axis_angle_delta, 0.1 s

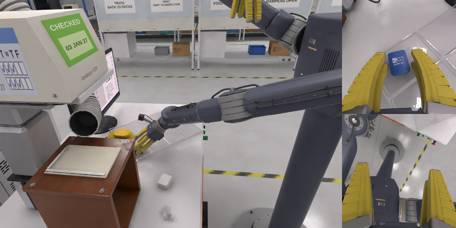R 345 -119 587, 0 0 -100, 0 -100 0, 110. L 796 -175 39, 76 -7 -64, -8 -100 0, 53. Camera 707 668 691, -9 -86 -50, -99 13 -4

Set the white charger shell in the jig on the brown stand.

right position: 0.0 0.0 0.0
left position: -1.1 0.4 3.0; rotation: 0.07 0.12 0.99 0.5; gripper: 5.6
